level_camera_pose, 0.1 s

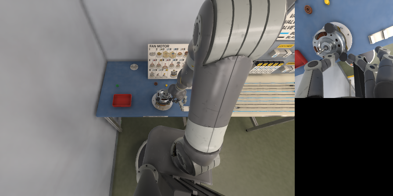R 172 737 385, -11 99 7, 87 13 -48, 27, tips 0 -27 176, 30 100 173, 0 23 178, -30 107 171. Base. Camera 873, 0 88 47, 100 0 0
R543684346489599507587513452027t500500500i500500500m500500500r500500500 B500500500

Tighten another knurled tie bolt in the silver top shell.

R543684347486599500599514499029i500518489m500502501r500511492
